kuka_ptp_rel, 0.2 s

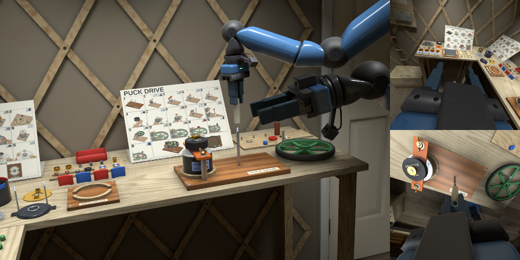R joints -6 46 65 0 -111 30, 673 -156 252, 0 0 -100, -41 -91 0, 18. L joints 25 -17 137 0 -42 0, 482 403 344, 89 41 -20, 42 -91 0, 56. Torso joints 796. Base. Camera 328 1188 531, 34 -90 -26, -94 -33 -7

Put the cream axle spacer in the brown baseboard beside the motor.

R: PTP_REL {A1 -0.04, A2 -0.19, A3 -0.38, A4 -0.02, A5 0.57, A6 0.04}
R: GRIP(0.0)
L: PTP_REL {A1 0.06, A2 0.03, A3 -0.06, A4 0.09, A5 0.01, A6 -0.07}
